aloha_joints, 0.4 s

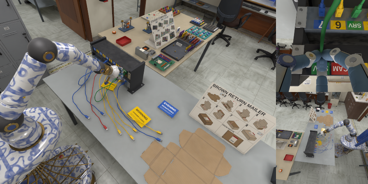R joints 4 40 3 101 3 -7 -67, 717 -7 187, 73 1 -68, 32 88 35, 0, tips 0 -10 145, 8 3 145, -2 1 143. Torso joints 588. Base. Camera 167 -582 944, 52 38 -77, 67 -74 8
[0.063, 0.692, 0.060, 1.763, 0.052, -0.129, -1.165, 0.00, 0.000, -0.010, 0.145, 0.008, 0.003, 0.145, -0.002, 0.001, 0.143, 0.588, 0.000, 0.000, 0.000]

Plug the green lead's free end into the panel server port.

[0.063, 0.721, 0.062, 1.726, 0.049, -0.130, -1.166, 0.00, 0.000, -0.007, 0.145, 0.002, 0.002, 0.143, -0.001, 0.001, 0.143, 0.588, 0.000, 0.000, 0.000]
